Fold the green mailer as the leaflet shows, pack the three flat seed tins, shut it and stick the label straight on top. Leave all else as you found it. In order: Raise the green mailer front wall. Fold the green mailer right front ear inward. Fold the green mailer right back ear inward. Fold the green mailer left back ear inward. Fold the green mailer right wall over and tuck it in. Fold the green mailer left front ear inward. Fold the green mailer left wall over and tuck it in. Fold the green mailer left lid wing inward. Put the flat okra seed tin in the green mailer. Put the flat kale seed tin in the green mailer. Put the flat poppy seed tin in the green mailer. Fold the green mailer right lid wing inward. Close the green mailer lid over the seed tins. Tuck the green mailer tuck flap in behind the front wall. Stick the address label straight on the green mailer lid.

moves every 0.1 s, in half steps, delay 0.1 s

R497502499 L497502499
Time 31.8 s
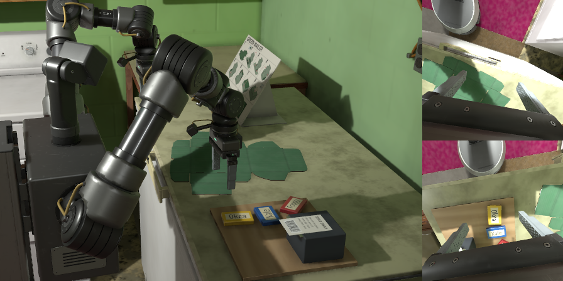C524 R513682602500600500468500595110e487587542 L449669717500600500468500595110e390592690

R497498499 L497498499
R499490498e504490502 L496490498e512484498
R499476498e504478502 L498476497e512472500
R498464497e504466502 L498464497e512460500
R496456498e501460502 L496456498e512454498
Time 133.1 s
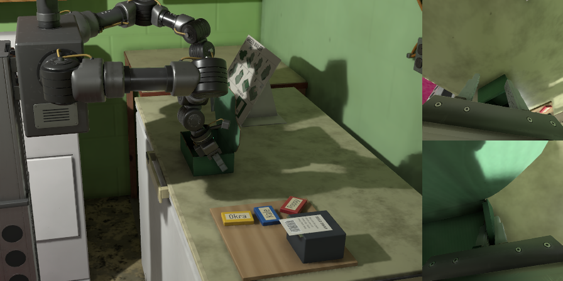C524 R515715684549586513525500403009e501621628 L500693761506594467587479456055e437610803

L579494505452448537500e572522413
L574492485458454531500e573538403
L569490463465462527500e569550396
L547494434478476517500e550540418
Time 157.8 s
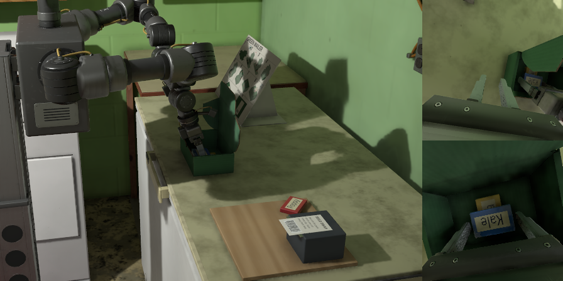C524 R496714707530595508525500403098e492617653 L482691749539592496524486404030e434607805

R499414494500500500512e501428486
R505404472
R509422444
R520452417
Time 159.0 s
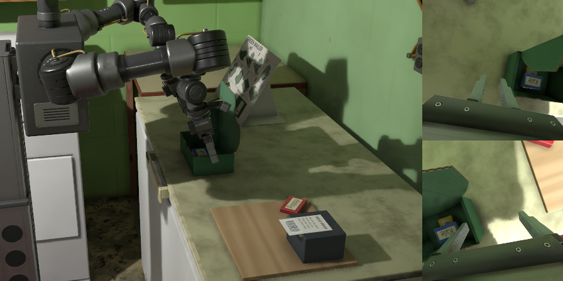C524 R507693663531595502508500400110e500599611 L481692749539592496524486404030e434607805

R557502407500528500500
R573504422500528500500
R582504434498528501500
R588504440497528499500
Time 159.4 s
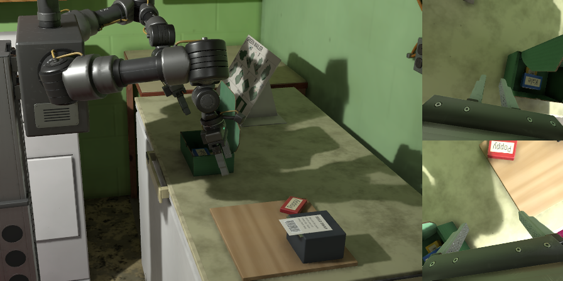C524 R518694644530595497488500401110e499600593 L482691749539592496524486404030e434607805

R589506442499528498500e497506483
R589506442499528498500
R592506443500528500500
R593512449502524499500
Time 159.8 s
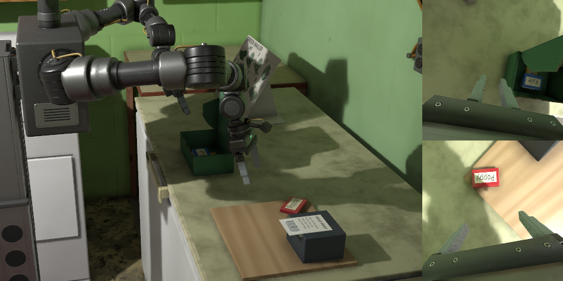C524 R538695632529595490468499405110e498602587 L482691749539592496524486404030e434607805

R593520461501520497500
R591536482499514498500
R583546501
R550534511
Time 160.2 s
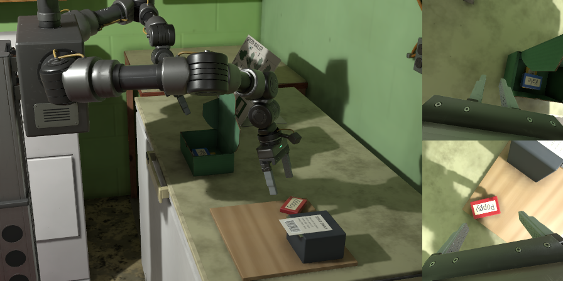C524 R558699623526595486454500411110e500608592 L482691749539592497524486404030e434607805

hold
R498500504501498497500
hold
hold
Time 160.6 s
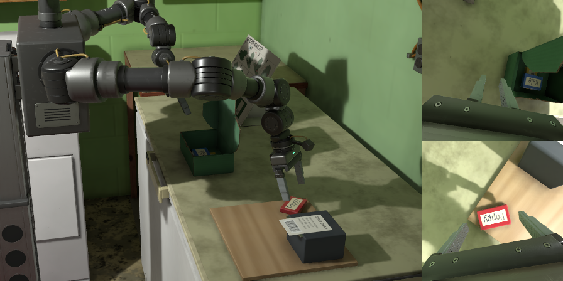C524 R565703624527595486454500411110e501612598 L482692749539592496524486404030e434607805

hold
hold
R497502499
R496506498
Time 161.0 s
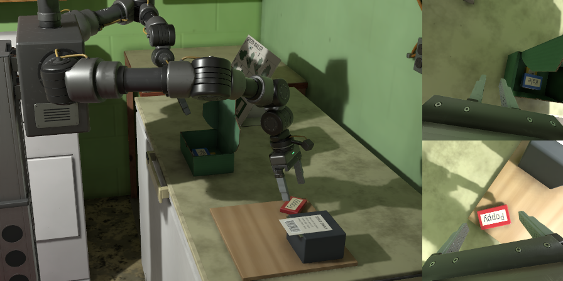C524 R565703624527595486454500411110e501612598 L482692749539592496524486404030e434607805

R499528498
R504550500
R503550501
R500534500
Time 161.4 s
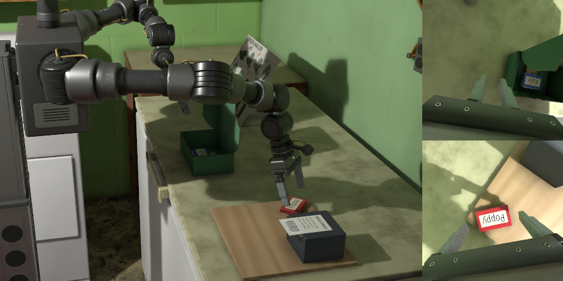C524 R565708624527595486454500411110e502616600 L481691749539592496524486404030e434607805

R497524499
R496522498
R496514498
hold
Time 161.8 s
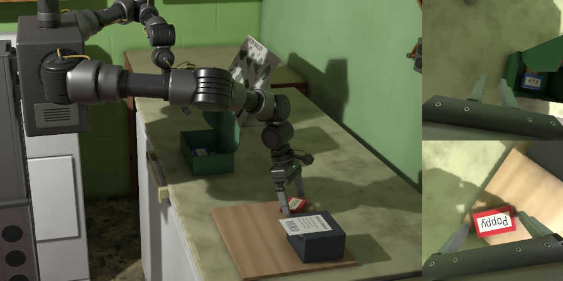C524 R565715624527595486454500411110e502620601 L482691749539592496524486404030e434607805

hold
R496500500500498500467
R496500500
hold
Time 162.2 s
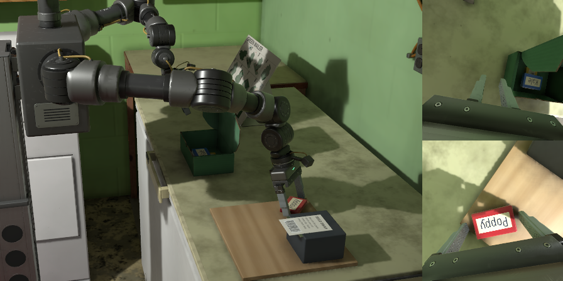C524 R565715624527595486455500411110e502621601 L482692749539592496524486404030e434607805

hold
hold
hold
R497500499500500500493
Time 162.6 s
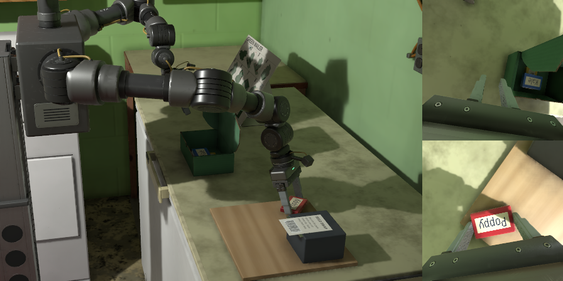C524 R565715624527595486455500411084e502621601 L482691749539592496524486404030e434607805

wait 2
R475462493500502500506e497462483
R451424491500500500500
R433408495500490500500
R421418506500478500500
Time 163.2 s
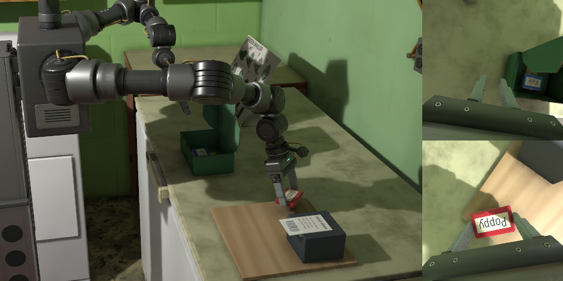C524 R560706624528595486456500410084e501614596 L482692749539592496524486404030e434607805

R413444525500472500500
R408468544500468500500
R405486555499466503500
R402492558499466503500
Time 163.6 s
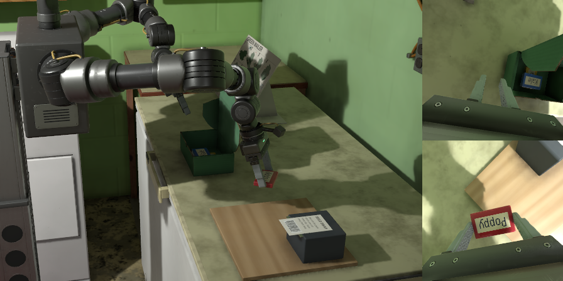C524 R542695630531595492475500403084e498603585 L482691749539592496524486404030e434607805

R400494559498468501500
R399494560500468500500e505482529
R403496565500466500500e508484542
R409498571501466502500e508488555
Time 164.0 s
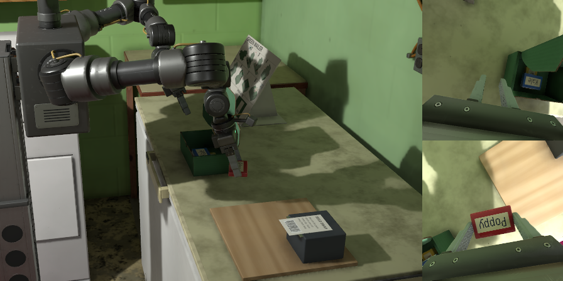C524 R522693642531595499498500400084e498600588 L482691749539592496524486404030e434607805

R423502583501466502500e510494573
R441500594500468500500
R455502602500478500500
R464504606500488500500
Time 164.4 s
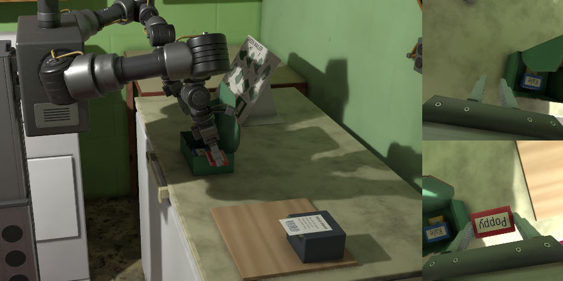C524 R508693660531595506521499402084e500598602 L482691749539592496524486404030e434607805

R469502607
R471502606
R471502606e482500605
R471504606e476502603
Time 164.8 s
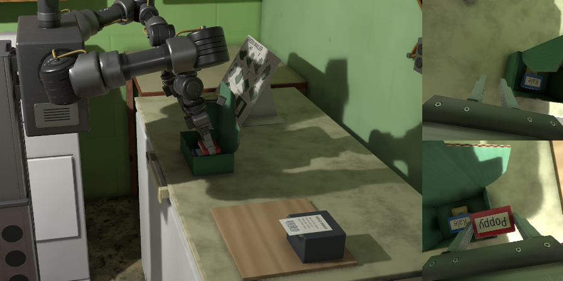C524 R502694682530595507524499403084e499599625 L482691749539592496524486404030e434607805

R471510606e473512598
R473522598e473526589
R481554571e478542570
R490578538
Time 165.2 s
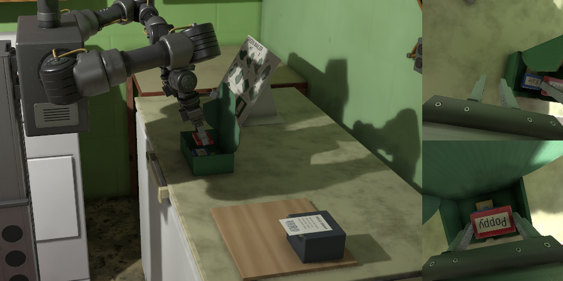C524 R496697704530595507524499403084e493602647 L481691749539592496524486404030e434607805

R495566512
R499536498
R500520496
R498516497500500500514
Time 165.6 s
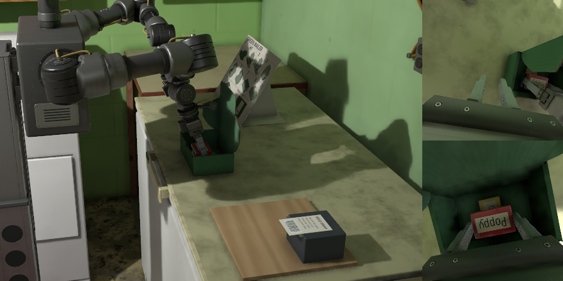C524 R496709707530595507524500403084e492611653 L482691749539592496524486404030e434607805

R497510499
hold
hold
hold
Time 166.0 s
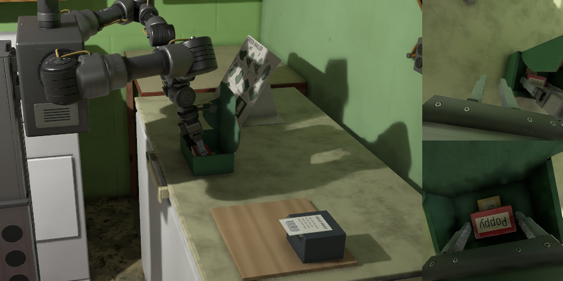C524 R496710707530595507524500403098e492613653 L482691749539592496524486404030e434607805

hold
R497468499
R499438498
R502424492
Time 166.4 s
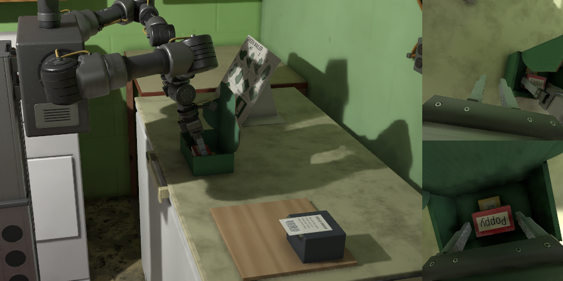C524 R496706707530595507524500403098e492612653 L482692749539592496524486404030e434607805

R505432481500500500460
R515450462500500500460
R524470442500500500460 L499502494502500499504
R530490432501502502464 L498510473506500499500
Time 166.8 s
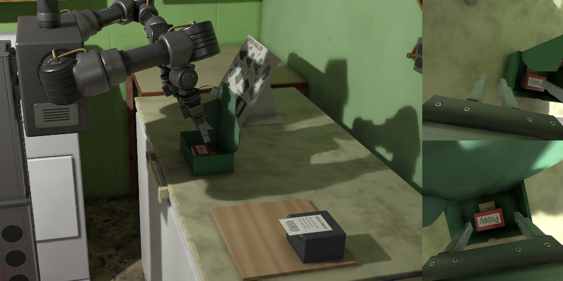C524 R498693701530595507524500403085e493601647 L481691749539592496524486404030e434607805

R533498428502508508500 L497518451512500500500
R530504428509524520500e526502404 L496522437513498499500
R526504430515540535500 L498522436513498499500e574482400
R523504432519550542500 L496522437513500499500e567472392
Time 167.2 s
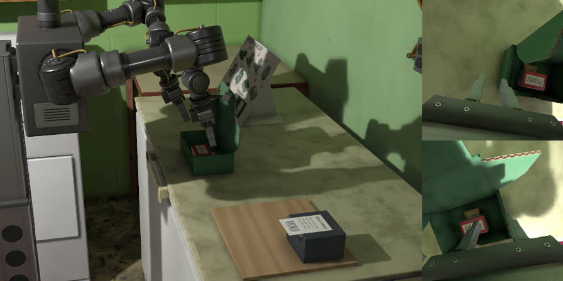C524 R505693687522597509513506401056e498600630 L481695740540592503524493403034e445607794

R521502433520552544500 L498522444513500499500e557474391
R521500435520552544500 L504534467e534502434
R523498436519552545500 L514546492503500501500e514530480
R525500439519550545500 L519554505
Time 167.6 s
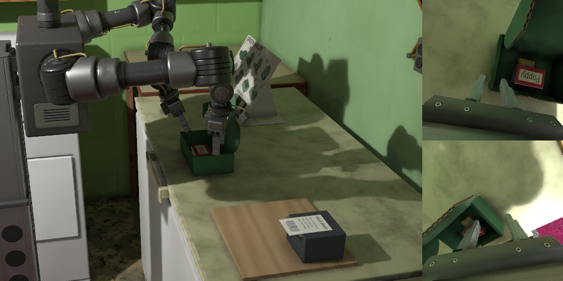C524 R510693673495598520472518406056e501606605 L483701730540591510525500403034e456603774

R528500445520550544500 L518552511500500500474
R541498456519552542500 L510532506
R551498468518552543500
R560496496519550542500 L498500497
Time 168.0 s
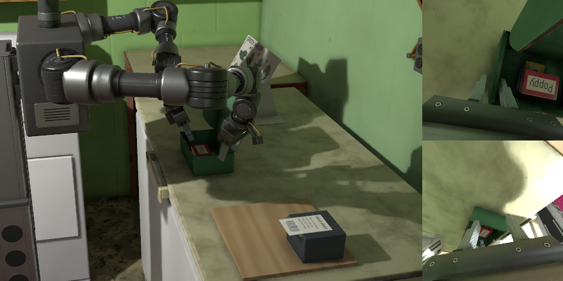C524 R518692663476589538434514426056e499614586 L486709732540591510524500403021e457612774

R566496518518548540500
R568496535516538532500
R564498539510526522500 L498502501
R551500549506514510500 L498510501500500500497
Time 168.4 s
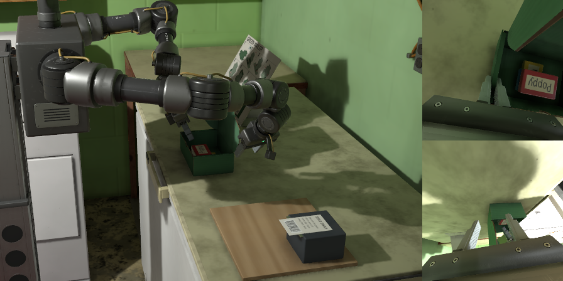C524 R533691666469576557413501451056e500621589 L486709732540591510524500403009e457612775

R531500558501506502500 L498518501
R505502569 L498520501
R487502570
R486504545
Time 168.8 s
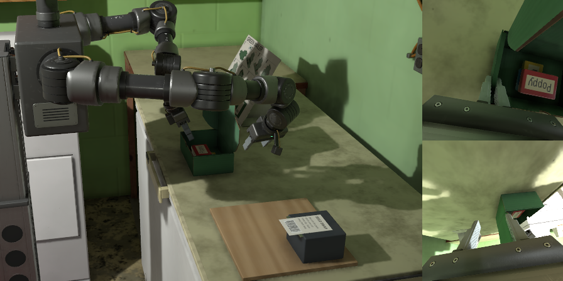C524 R538691679469574560411499454056e502622606 L486709732540591510524500403009e457612775

hold
hold
hold
R498502501
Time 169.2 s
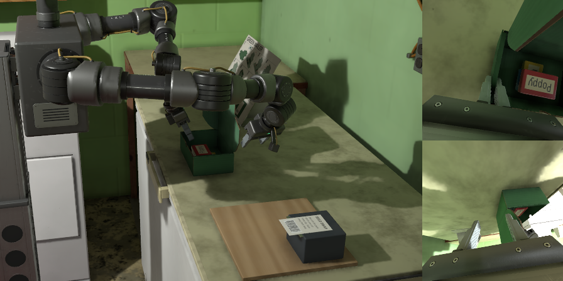C524 R536691682469574559411500455056e502623609 L486709732540591510525500403009e457612775

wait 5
R499504503
hold
R499504503
hold
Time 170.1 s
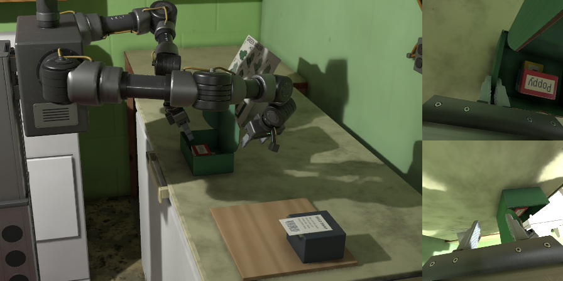C524 R537691683469574559411500454056e502623609 L486709732540591510525500403009e457612775

R498504501
R495504499
R478504490504500502500
R460504482507502505500
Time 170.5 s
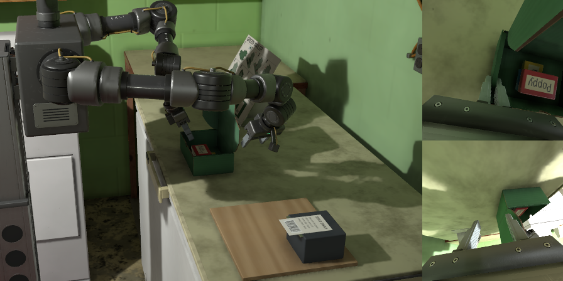C524 R536691683469574559411500454056e502623609 L486709732540591510525500403009e457612775

R449504488510502506500
R446502503513500506500
R450498522514500508500
R455490535517500509500
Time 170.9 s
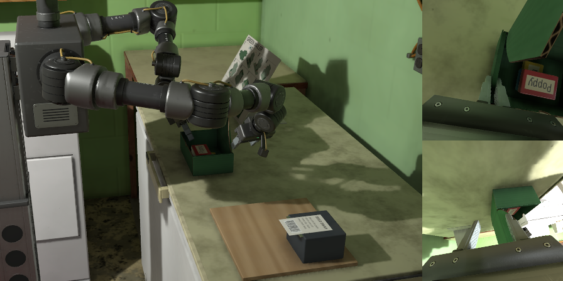C524 R527691680468569565411500455056e501629595 L486709731540591510524501403009e457612775

R465480543519502510500
R477474541522506510500
R484472537520508511500
R487474537518508511490
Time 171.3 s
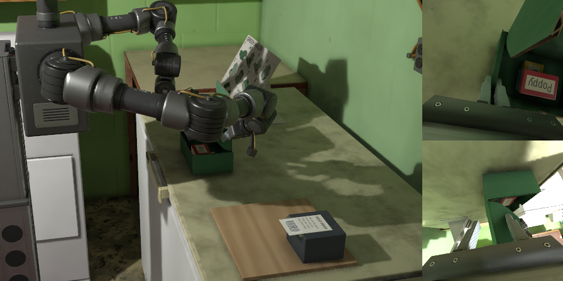C524 R520687688465558574410500457056e499636591 L486709732540591510524500403009e457612775

R492480539516508507500e498514504
R496486537512508505470e500512507
R503494529505508501500
R507498521503506501500
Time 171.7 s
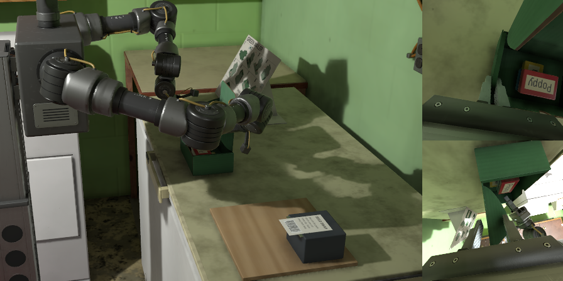C524 R518683695466548581408499462036e498640590 L486709732540591510524500403009e457612775

R505502513
R503504505500502500500
R502504503
R501504502500502500481
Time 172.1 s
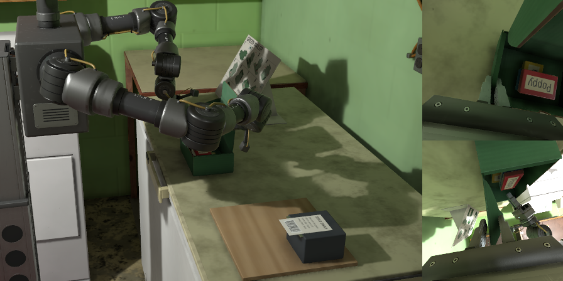C524 R519682698468547582407500464026e498641591 L486709732540591510525500403009e457612775

hold
hold
hold
hold
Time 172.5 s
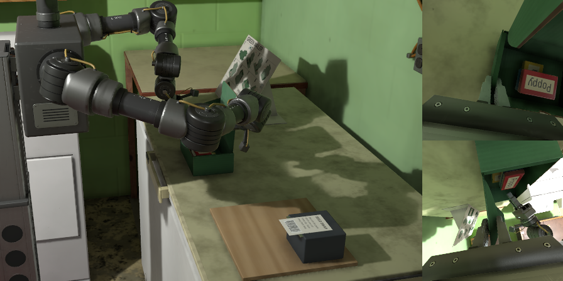C524 R519682698469547583406500465011e498641591 L486709732540591510525500403009e457612775

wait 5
L498514501500500500521
L498508501
L498500501
L496490500
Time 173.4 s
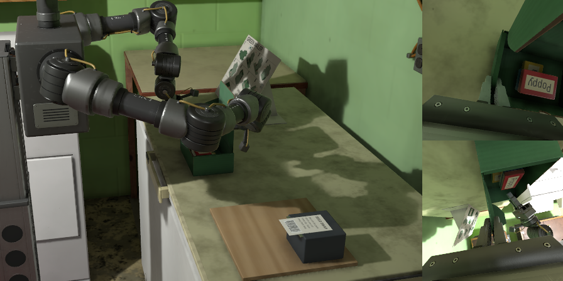C524 R519682698469547583406499465007e498641591 L486709732540591510525500403009e457612775

L483456494
L468432497500500500470
L472440528
R497504499501500497500 L482462561498496501500
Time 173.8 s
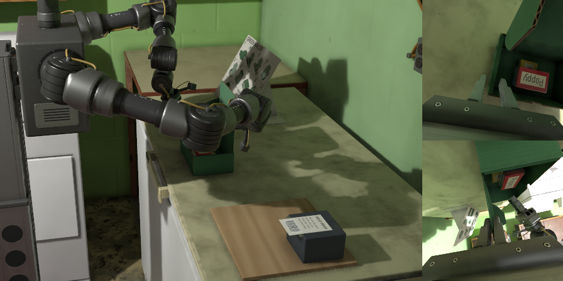C524 R519682698469547583406499465007e498641591 L483701731540591510525500403030e456605775

R492504498502500487500 L490472579482478501500e431478604
R483506498505500476500 L490468575466460501500
R471510494509498460500 L491448556459450501500
R462514490511498447500 L490430531457448502500
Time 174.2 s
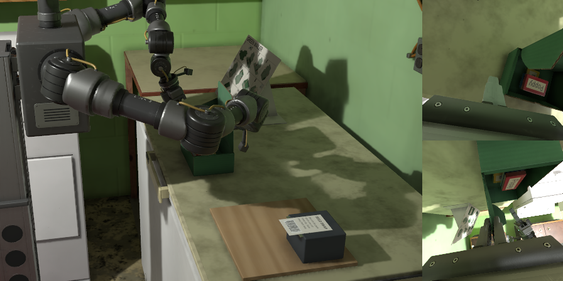C524 R518682698473547584406507465007e497642588 L480693745538592505538489408000e443599793

R456520488514500439500 L493418504457446502500
R458526487514500436500 L497418486457448502500
R462530490516498435500 L500422468457448502500
R465534490515498438500 L503430452457448502500e480466502
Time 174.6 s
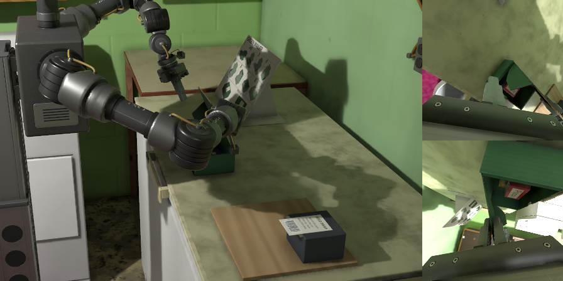C524 R510684696492546588418547468007e491648576 L479677748539592491569465437000e428593807

R470534492512500445500 L505456433458448503500e509476483
R475532493510500453500 L508480417458448503500
R485522495506500471500 L511498411457448502500
L513506410459450501500
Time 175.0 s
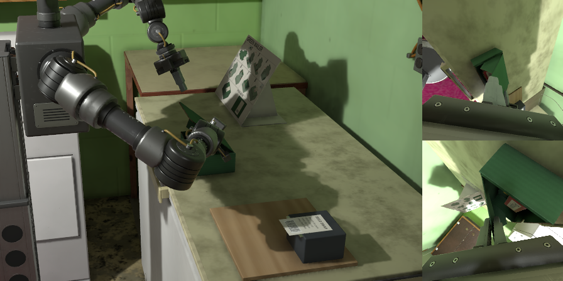C524 R504690694509537593443578475007e484658568 L480666735543588479586453480000e428589804

L511512411466458501500
L511514411473468502500e562504435
L512516412486482499500e562498423
L513518414e561500417
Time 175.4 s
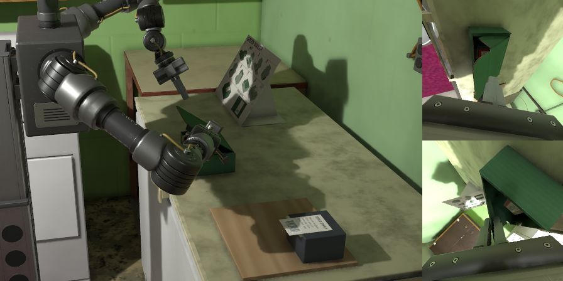C524 R504691694510535593447581476007e482659567 L483668717550582472587453518000e441590793

L514522416500500500500e555506415
L515520422e545510426
L508514449e527508455
L502506480e508504486
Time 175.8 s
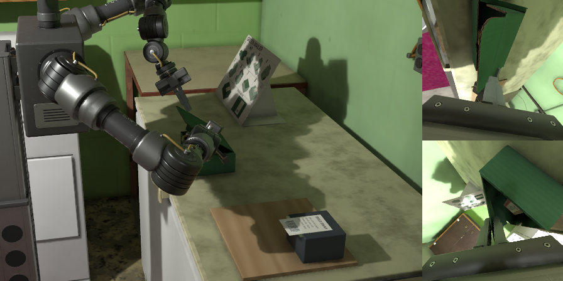C524 R504691694510535593447581476007e482659568 L486672699551581472586453521000e453591775

hold
hold
hold
hold
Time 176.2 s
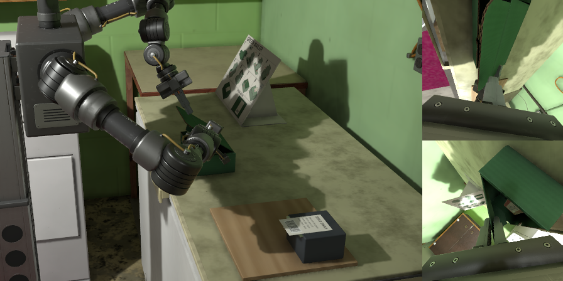C524 R504691694510535593447581476007e482659567 L487672697551581472586453521000e454591772

L483528491500498500500
L471554486500496500500
L472568488500496500500
L487566494
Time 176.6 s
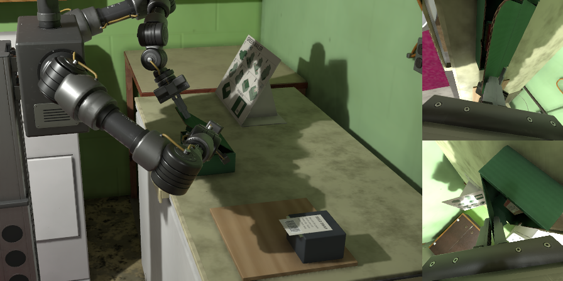C524 R504691694510535593447581475007e482659567 L484677696551581472586453523000e456594769

L503566501
L515558505
L526548508e495546528
L531540510e493536527
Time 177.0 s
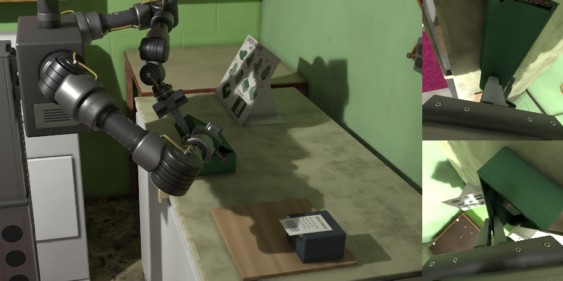C524 R504692694510535593448581475007e482660567 L485689695552581472585453523000e459606769

R498498501500500500500 L531530510e493534525
R496502500501500497500 L526524508e493528520
R490510499504500486500 L511520503e496516509
R485518497507500475500 L496524500
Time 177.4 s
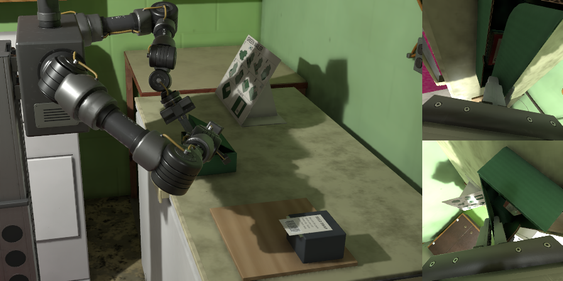C524 R504692694511535593449582475007e482660567 L490694697552581472585453523000e458612773

R482522497508500470500 L486524496
R484524496507498473500 L482518497
R487520498504498484500 L467490496500498504500
L456458500500498512500
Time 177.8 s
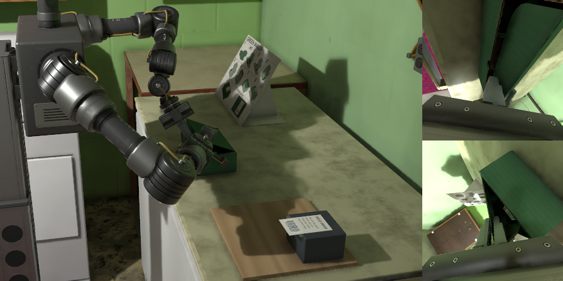C524 R503694693518527595465592481007e478665566 L488699696551581472586454523000e459616772

L469434511500498516500
L495430528500498516500
L529452546500498516500
L550482555500498516500e470482552
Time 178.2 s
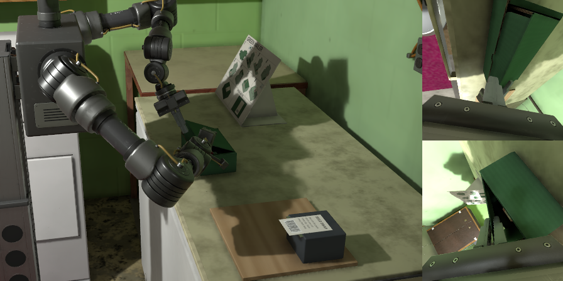C524 R503695693518525595468593482007e477667566 L483688699544586473589462525000e457604774

L549514550500500516500
L535532537502500515500
L515526522
L501510506499498503500
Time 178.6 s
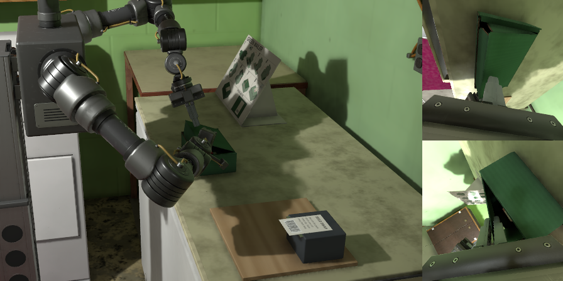C524 R503695693518525595467593482007e477667566 L493688709533591474593473525000e452604782

hold
L497500499500500500500
hold
hold
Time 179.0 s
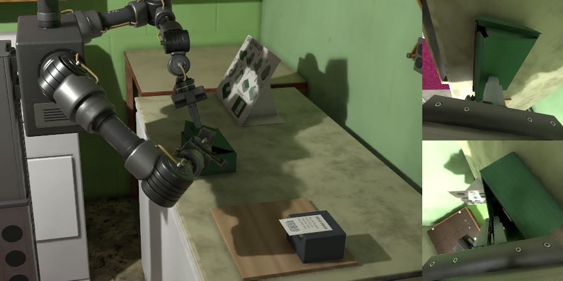C524 R503695693518525595467593482007e477667566 L493689710532591474593475526000e452605782

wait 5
R492508498497498499523 L496500498
hold
hold
hold
